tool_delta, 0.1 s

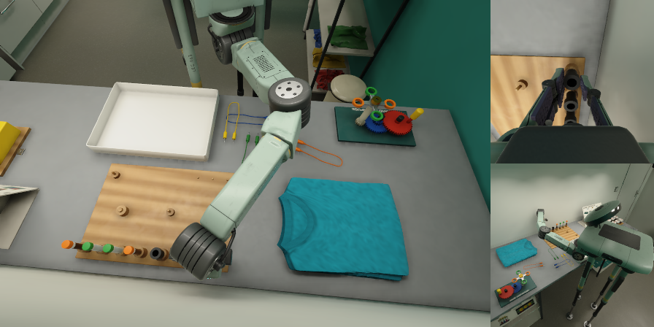R -75 642 35, 0 100 0, -6 0 -100, 28. Base. Camera 720, 0 90 44, 100 0 0

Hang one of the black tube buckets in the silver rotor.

R500500494500500500473 B500500500
